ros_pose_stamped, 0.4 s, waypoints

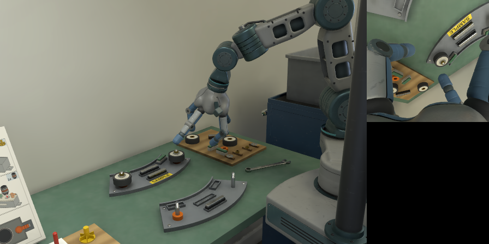R 457 163 150, 30 12 -95, 91 25 32, 66, tips 0 -42 157, 124 0 138, 0 42 158, -124 0 138. Camera -448 787 582, 80 -49 -34, -53 -85 -4
pose: {position: {x: 0.4567, y: 0.1634, z: 0.1500}, orientation: {x: 0.596, y: 0.786, z: 0.140, w: 0.082}}
gripper: {position: 0.0659}
thumb: {thumb_x: 0.0000, thumb_y: -0.0424, thumb_z: 0.1574}
index: {index_x: 0.1239, index_y: 0.0000, index_z: 0.1383}
middle: {middle_x: 0.0000, middle_y: 0.0425, middle_z: 0.1577}
ring: {ring_x: -0.1241, ring_y: 0.0000, ring_z: 0.1381}

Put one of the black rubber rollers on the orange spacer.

pose: {position: {x: 0.6069, y: 0.0905, z: 0.1422}, orientation: {x: 0.578, y: 0.796, z: 0.128, w: 0.128}}
gripper: {position: 0.0657}
thumb: {thumb_x: 0.0000, thumb_y: -0.0425, thumb_z: 0.1573}
index: {index_x: 0.1240, index_y: 0.0000, index_z: 0.1386}
middle: {middle_x: 0.0000, middle_y: 0.0421, middle_z: 0.1576}
ring: {ring_x: -0.1243, ring_y: 0.0000, ring_z: 0.1383}
